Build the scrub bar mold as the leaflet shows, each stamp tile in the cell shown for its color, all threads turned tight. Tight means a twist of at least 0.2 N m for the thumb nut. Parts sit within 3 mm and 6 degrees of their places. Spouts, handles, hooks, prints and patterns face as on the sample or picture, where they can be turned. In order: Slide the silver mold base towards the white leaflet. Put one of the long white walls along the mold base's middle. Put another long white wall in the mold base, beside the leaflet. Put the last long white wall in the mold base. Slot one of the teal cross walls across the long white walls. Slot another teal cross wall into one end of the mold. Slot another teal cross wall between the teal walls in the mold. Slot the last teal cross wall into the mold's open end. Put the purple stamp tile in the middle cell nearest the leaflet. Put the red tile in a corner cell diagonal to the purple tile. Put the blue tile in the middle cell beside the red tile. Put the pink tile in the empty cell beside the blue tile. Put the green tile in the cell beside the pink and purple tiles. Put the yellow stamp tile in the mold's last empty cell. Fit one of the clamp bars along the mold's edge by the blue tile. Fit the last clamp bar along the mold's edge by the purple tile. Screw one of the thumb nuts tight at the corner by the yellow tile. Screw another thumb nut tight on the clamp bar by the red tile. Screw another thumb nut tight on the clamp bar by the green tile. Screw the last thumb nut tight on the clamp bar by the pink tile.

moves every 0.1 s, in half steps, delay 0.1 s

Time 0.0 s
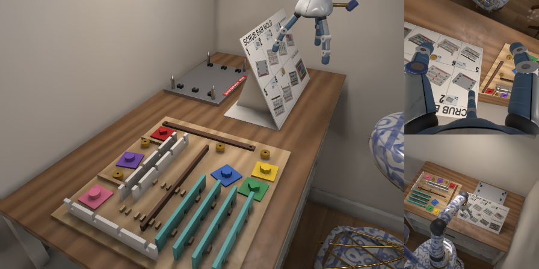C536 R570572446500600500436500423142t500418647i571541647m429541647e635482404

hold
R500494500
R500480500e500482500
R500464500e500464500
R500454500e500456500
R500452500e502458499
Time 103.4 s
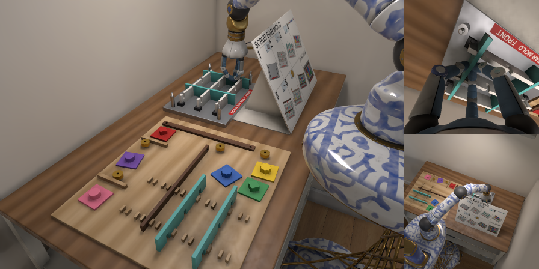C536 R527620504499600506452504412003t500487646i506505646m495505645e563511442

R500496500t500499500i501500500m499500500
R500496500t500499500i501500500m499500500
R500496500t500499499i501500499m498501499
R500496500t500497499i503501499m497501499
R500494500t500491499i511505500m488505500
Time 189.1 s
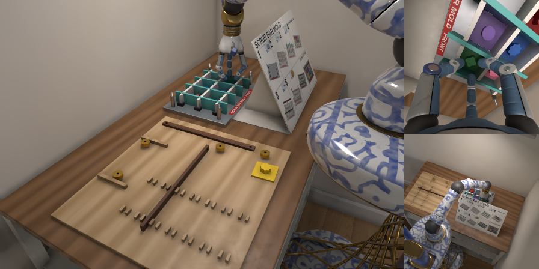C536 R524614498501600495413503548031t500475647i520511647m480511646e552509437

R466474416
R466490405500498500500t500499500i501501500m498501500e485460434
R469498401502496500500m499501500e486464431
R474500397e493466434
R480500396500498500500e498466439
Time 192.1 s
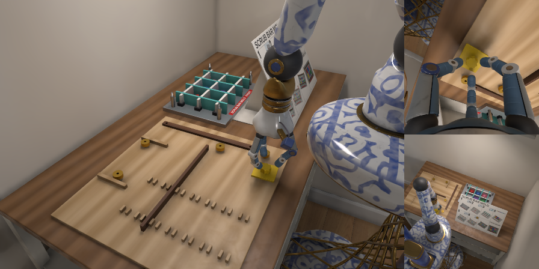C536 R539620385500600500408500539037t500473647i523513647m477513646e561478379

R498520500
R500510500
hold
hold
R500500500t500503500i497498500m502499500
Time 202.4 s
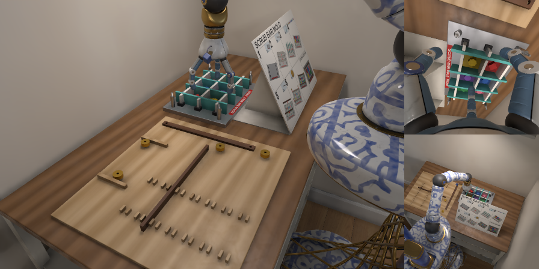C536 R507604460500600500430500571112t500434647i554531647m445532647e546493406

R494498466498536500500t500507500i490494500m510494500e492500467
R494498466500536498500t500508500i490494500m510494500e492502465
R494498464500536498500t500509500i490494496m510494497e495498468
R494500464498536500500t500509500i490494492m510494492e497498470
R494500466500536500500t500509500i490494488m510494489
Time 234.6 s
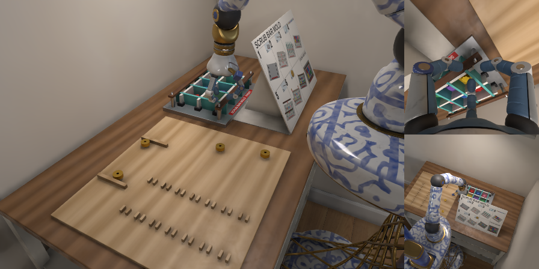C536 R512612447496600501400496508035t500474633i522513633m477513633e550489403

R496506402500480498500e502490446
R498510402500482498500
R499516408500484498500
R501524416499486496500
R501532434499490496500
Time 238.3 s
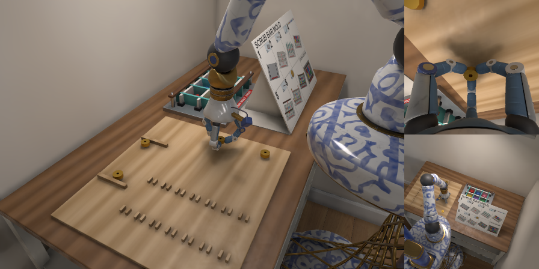C536 R511623409499600500401499483020t500481632i515508631m484509631e546490387

R502440563501486498500e526476513
R502460580501484498500
R503480590501482498500
R503494592501482498500
R502500586503482497500
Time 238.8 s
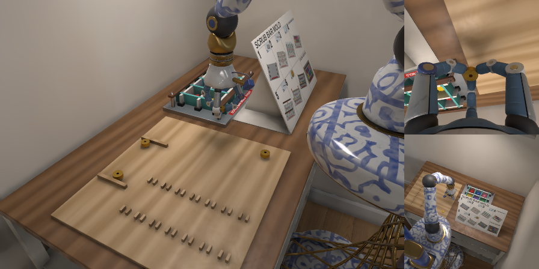C536 R512610428501600501405501470020t500482631i515509631m484509631e552485393

R502504569503486497500
R502510553502490500500
R500514533502494500500
R499516515502496500500
hold
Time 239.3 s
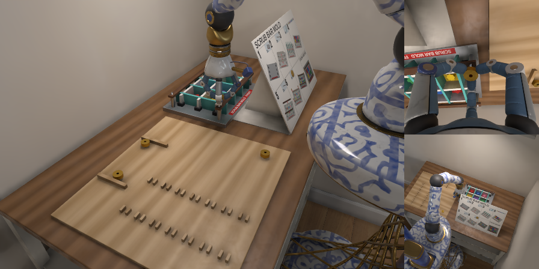C536 R512612445503600502409504459020t500482631i515509631m484509631e549489403

R502502500
hold
hold
hold
R498502500
R496506499502500500500
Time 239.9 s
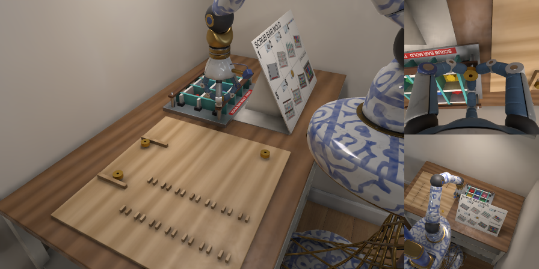C536 R512613446503600503409504458020t500482631i515509631m484509631e549490404

R498510499
R500510500502500500500
R500510502
R500508500
R500506500
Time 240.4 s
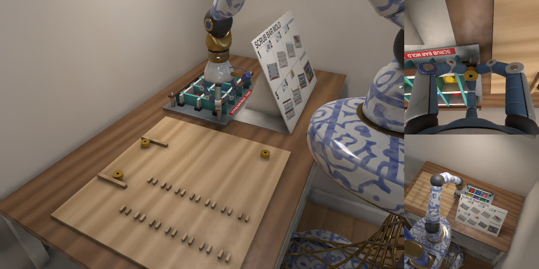C536 R512616446503600504409505458020t500482631i515508631m484509631e547491404

hold
hold
R498500500499522502500
R499500502499548502500e491508488
R499502502499572502500t500504498i494498497m506496497
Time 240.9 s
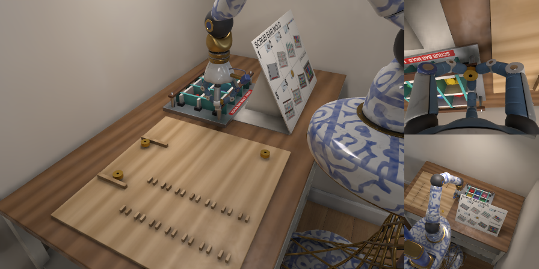C536 R512616446503600503405504469020t500481631i515508631m485509631e547492404

R499502502499592504500m505496497
R499502502499600504500i494499497
R500502500499602502500e481514474
R500502500499602502500
R500502500499602502500
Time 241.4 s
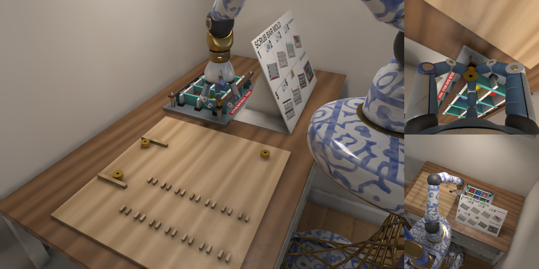C536 R512616446501600501416501555020t500481631i515509631m484509631e543495398

R500502500499602502500
R498502500498604500500e481520472
R498502500498602500500
R498502499500602500500
R500502498500602500500e483524469
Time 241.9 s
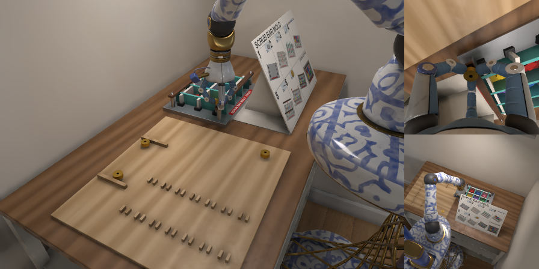C536 R512616446500600500499500600020t500482631i515509631m484509631e539499391

R500502498498602500500
R498502499498602499500
R498502499500602498500t500502499
R497502497500602498500e485528473
R497502497500602500500
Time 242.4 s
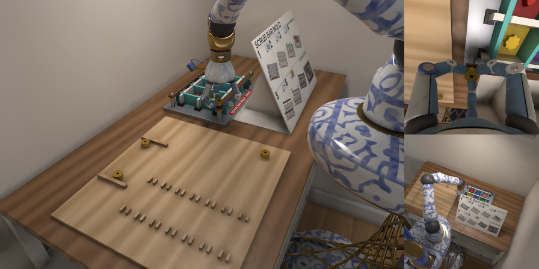C536 R512616446500600500583500556020t500482631i515510631m484510631e535505385

R497502497500602500500
R497502497498598499500t500501500i495497498m504496498e487528480
R495502497498580499500i498499499m501499499
R495502497500554500500t500499500i499500500m499500500
R497502497500508500500t500498500i500501500m498500500
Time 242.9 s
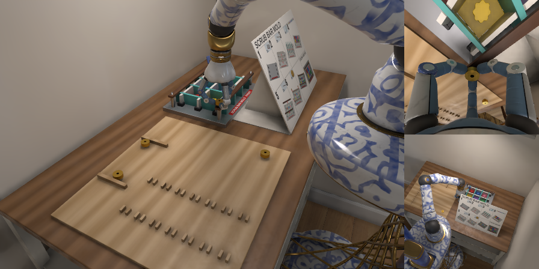C536 R512616446500600500597500474021t500483631i517510632m485511631e532512379

R498502499500462500500t500497500i500501500m498500500
R498502499500426500500t500498500i500500499e506488509
R500500498502404500500
R500500500502394501500
R500498500500394502500i499499499e511474522
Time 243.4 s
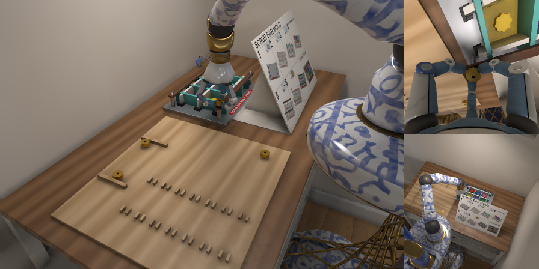C536 R512617446500600500595500530026t500480631i518512632m482511631e533509381

R500498502500394500500m501500500
R500500500500394500500
R502500501500394502500
R502500501500394502500m502500499e516478523
R500500500500392502500m503500499
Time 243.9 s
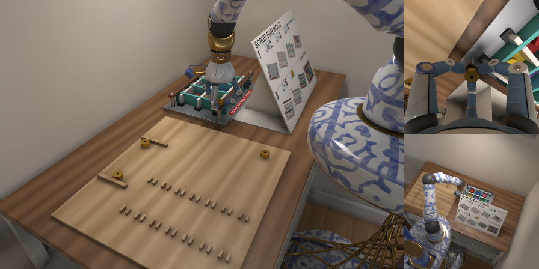C536 R512617446500600499523501597026t500480631i517511631m482511632e537502388

R500498500502394500500m501500500
R500498502502394500500m501500500
R500500500500394500500
R500500500500394500500e517484529
R500498502500394502500
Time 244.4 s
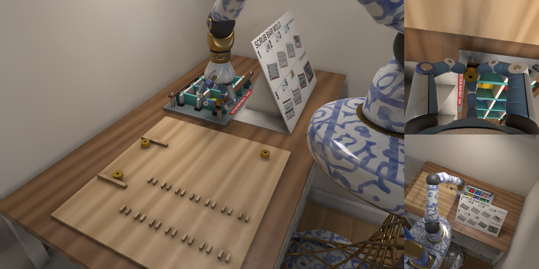C536 R512617446500600500428500570025t500480631i517511631m483511632e542496396

R500498502500394502500
R500500500500398500500t500499502i500499502m501498501e514488525
R500500500500416500500i495496502m505495501
R500500500500444500500t500500501i501499501m499499501
R500500500500492500500t500503499i498499498m502499498
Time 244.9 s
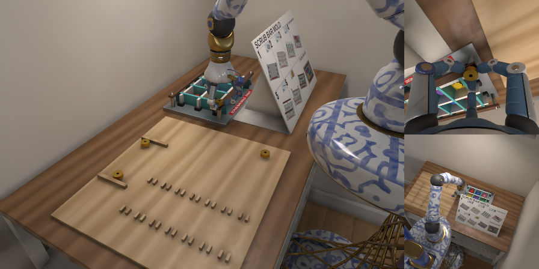C536 R512617446500600500401500487023t500478633i516510633m484509633e546492404

R502500500500538500500t500505497i497498496m504498496
R502500500500574500500t500504498i497498497m503499497
R500500500500598498500t500502499i499499499m501499499e480514468
R498498499498604499500t500502499i498499499m501498499
R498498499500606500500i497499498m502498499
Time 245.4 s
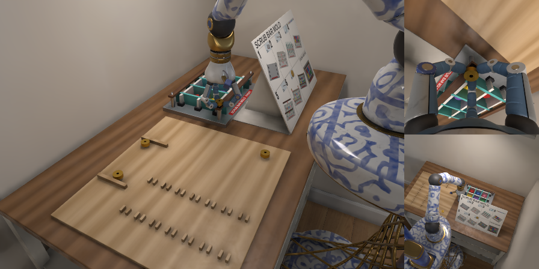C536 R512617446500600500409501542022t500480632i516509631m485510631e544494400

R500500500500606500500t500503498i496499498m503497497e480520466
R500500500500606500500t500504498m504496497
R500500498500606498500
R500500498498606499500t500505498i496498498m506495497
R500500498498606500500e483524469
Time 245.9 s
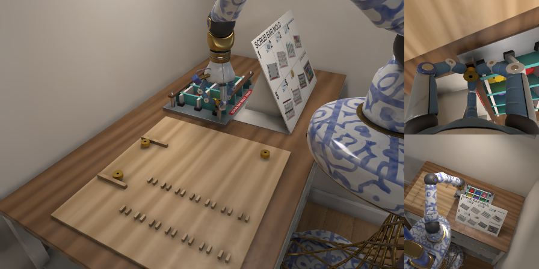C536 R512617446501600500490501599020t500481631i515509631m484510631e539499392

R500500498500606500500
R497500497500606498500m506494496
R497500497500606498500
R497500497500608498500i495497498m505493496e486526475
R497500497500608500500
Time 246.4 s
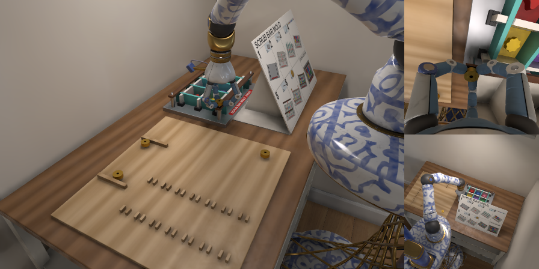C536 R512617446500600500580500560020t500482631i515510631m485511631e535506384

R497502497500606500500e486528477
R497502497498602499500t500502499i496498498m504495497
R495500497498582499500t500501499i498499499m501498499
R495500497500558500500t500499500i500500499m499500500
R495502497500532500500t500498500i501500500m498500500
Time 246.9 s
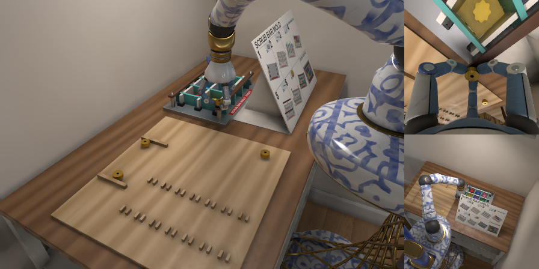C536 R512617446500600500597500474021t500482631i516511632m485512632e531512379

R498502499t500497500i500500499m498500500
Ri500500499m498500500
Ri499500499
R500502498500496500500
R500500500500478500500e500502498
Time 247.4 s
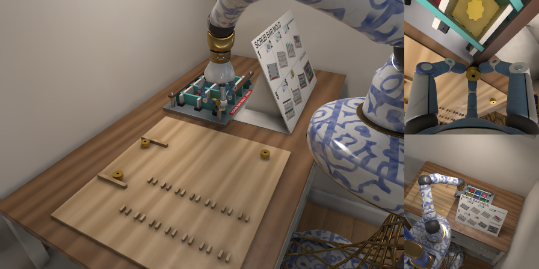C536 R512617446500600500594500466027t500480631i519512631m483512632e531512379

R502498500502452500500
R502500500502424500500i498499500
R502498501500404500500
R502498501500396502500e511474520
R502498500500394502500t500499500
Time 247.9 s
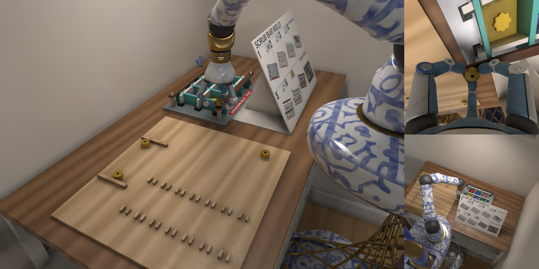C536 R512616446500600500595500530026t500479631i517512631m482512632e533509381

R502498500502394500500i500499500
R500498500502392500500
R500498500500394502500e516478523
R500498500500394502500i501500500
R500498502502392500500
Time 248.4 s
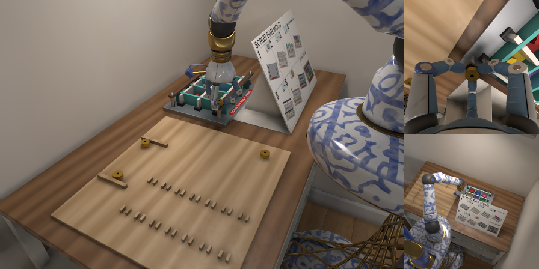C536 R512616446500600500523500597026t500478631i517511632m482512632e537502387

R500498502502394500500
R500498500500394500500t500500501m499500501
R500498500500394500500i501500501e517482527
R500498500500394500500t500499501
R500498500500394500500m499499500
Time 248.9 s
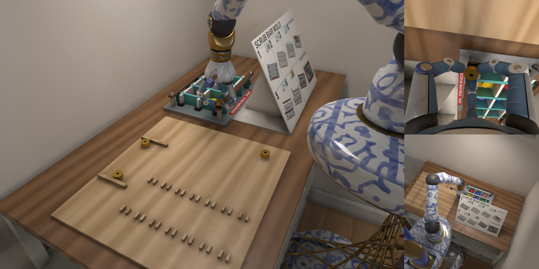C536 R512616446500600500428500570027t500478632i518511632m482512633e541496395

R502498500500394500500
R500498502500398502500t500503500i498498500m502498500
R500500500500416500500t500509500i493496500m507495500e511492520
R500500500500444500500t500501499i498499499m502499499
R500500500500492500500t500502498i497498497m503498497
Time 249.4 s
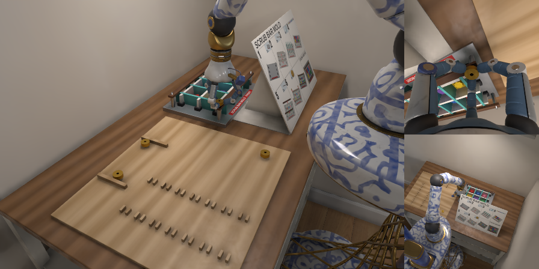C536 R512616446500600500401500487021t500481633i516510633m484509633e546492403

R500500500500538500500t500503496i495496495m506498495
R500500498500574500500m506497496
R500498498500598500500t500505498i494497497
R500498500498606500500e478516466
R500498500498606500500m505496497
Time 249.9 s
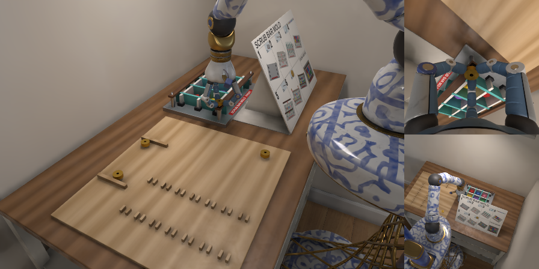C536 R512616446500600500409500542020t500481631i516508631m485510631e544493400

R500498500500606498500i494498497
R500500500500606498500
R500500500500606500500
R500498500500606500500e482522467
R500500500500606500500
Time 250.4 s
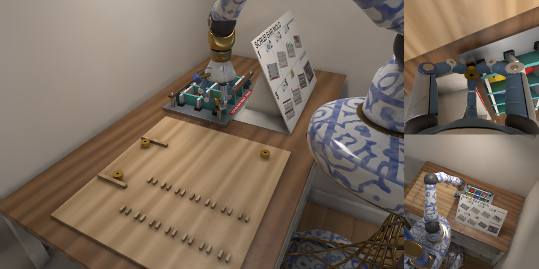C536 R512616446500600500489500599020t500482632i516508632m484510631e539498391

R500500498500608500500
R500500500498606500500e485526473
R500500500498606499500
R500500498500606498500
R500500498500608500500
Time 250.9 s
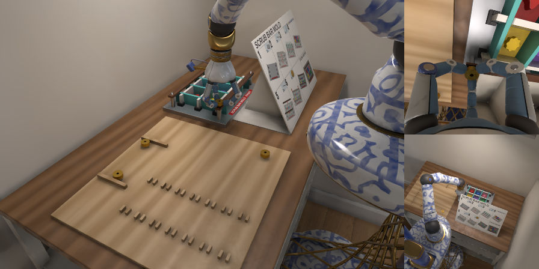C536 R512616446500600500580500560020t500482631i516508632m484510632e534506384

R501500498500606500500i493499497m505494497e488526476
R501500498498602499500t500502499i495499498m503496498
R500500498498584499500t500501499i498500499m501499499
R500500498500556500500t500499500i500500499m500501500
R500500498500508500500t500499500i501500500m499501500e499504494
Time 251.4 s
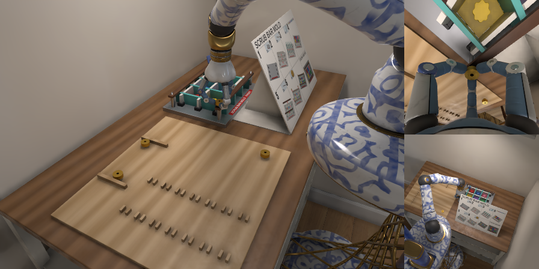C536 R512616446500600500597500475021t500482632i517509632m484510632e532512379

R500500498500462500500t500498500i501501500m498501500e500496502
R500500500502426500500t500498500i501501500
R502500500502404501500
R500500500500394502500
R500500500500394500500i500500499e511478520
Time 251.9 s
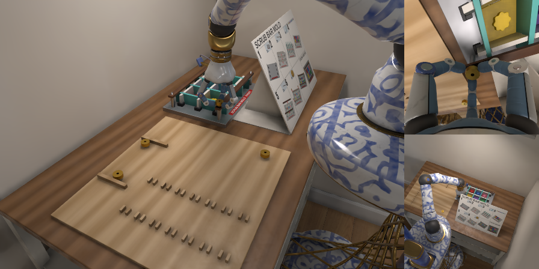C536 R512616446500600500595500530026t500479632i519510632m483512632e533509380

R500498500502394500500
R500498502502394501500t500499500i500501500m499500500
R502498501500394502500e514478523
R500500500500392500500
R500500500502394500500m499500500
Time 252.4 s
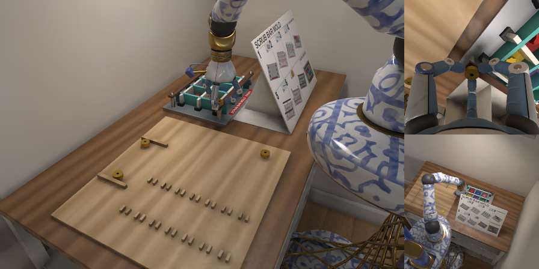C536 R512616446500600500523500597027t500478632i519511632m482512632e536502387

R500498500502394500500t500500501
R502500500500394500500
R500500500500394500500
R500498502500394500500e517484527
R500498502500394500500
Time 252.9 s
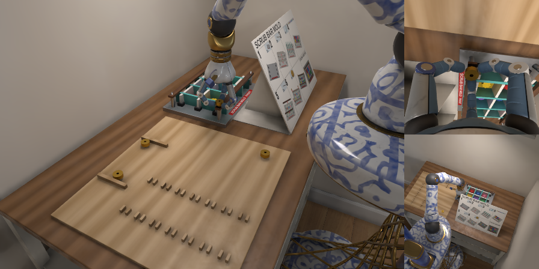C536 R512616446500600500428500570028t500478633i519511632m481512632e541496395

R500500500500394500500
R500500500500398502500t500503500i498499501m502498501
R500498500500416502500t500505500i493496501m506496501
R500498500500444500500t500505500i492495500m508495500
R500500500500492500500t500499500i495497500m502499500e497502495
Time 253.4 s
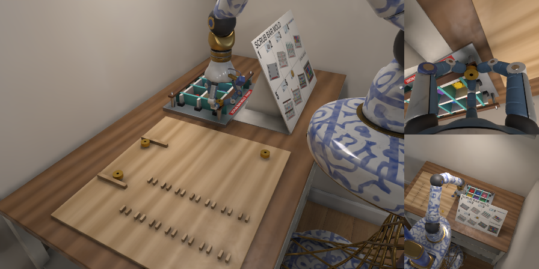C536 R512616446500600500401500487022t500481633i516509633m483510633e546492403

R500502500500538500500t500501498i498499497m503499497
R502502500500574498500t500504497i495497496m505498496
R502500500500598498500t500506496i493497494m508495494
R500500500500606500500
R500500500498606500500e480518468
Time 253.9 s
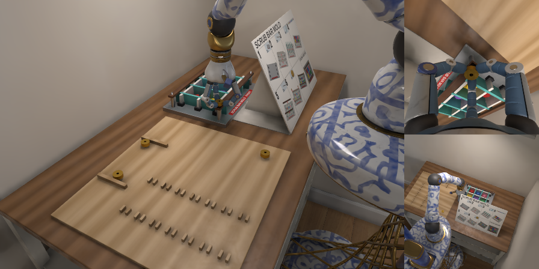C536 R512616446500600500409500542020t500481632i515508632m484510633e544494399

R500498500498606500500t500504498m507495496
R500498498500608500500m506495496
R500500498500608500500
R500500498500606500500
R500498498498606499500e481524470
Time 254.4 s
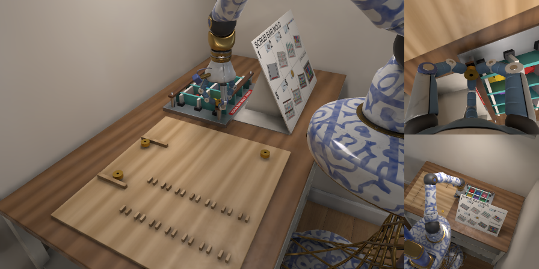C536 R512616446500600500490500599020t500481632i515508632m484509632e539499391

R500498498498606499500
R500500498500606500500
R500500498500606500500e487526472
R500500498500606498500
R500498498500606498500
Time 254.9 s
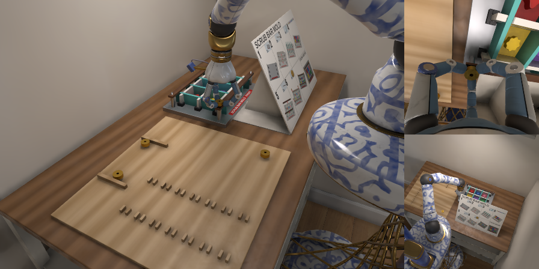C536 R512616446500600500580500560020t500482632i515509632m484510632e534506383

R500500498498606500500e487526478
R500500498498602500500t500503498i495497497m505496497
R500500498500584498500t500501499i498499499m502499499
R500500498500560498500t500499500i500501500m499500500
R498500499500532500500t500499500i501501500m498501500
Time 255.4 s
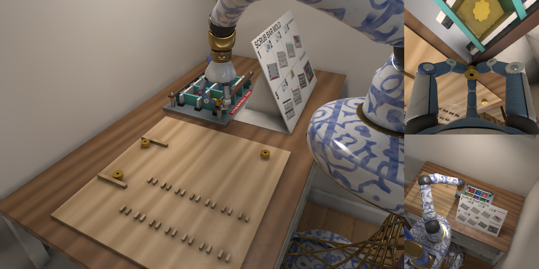C536 R513616446500600500597500474021t500481632i517509632m484510632e531512378

R500500500500510500500t500498500i501501500
Rt500497500i501501500m497501500
Rm498501500
R500500500500496500500i500501499
R500498500500478500500
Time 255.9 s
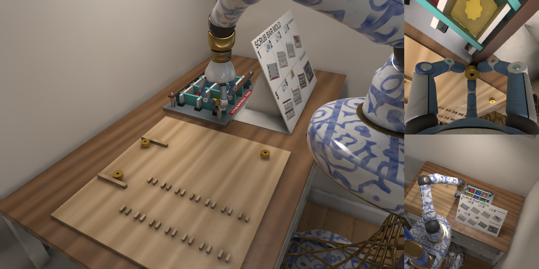C536 R512616446500600500594500466027t500478632i519510633m481511632e531513378

R502498500502452501500e505492503
R502498500502424501500
R500498500502404500500i501501500
R500498502502396500500e509478521
R500498502500394502500
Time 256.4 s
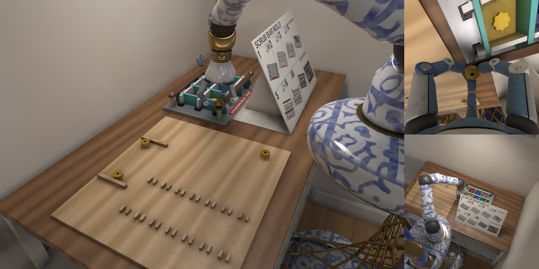C536 R512616446500600500595500530028t500478632i519511632m481511632e533509380

R500498500500394502500
R500498500502394500500e513478520
R500500500502392500500
R500500500502392500500
R500498502500394500500m499500500e514478525
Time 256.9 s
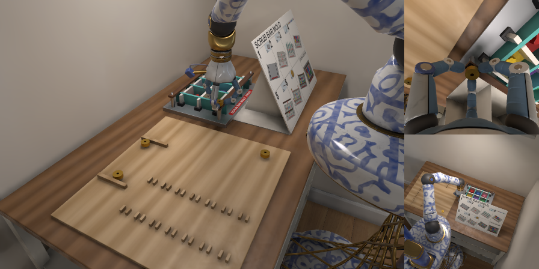C536 R512616446500600500523500597028t500478632i519511632m481511632e536502386

R500498500500394500500
R500500500500394502500
R500500500502394501500
R500498500502394500500e516484523
R500498500502394500500
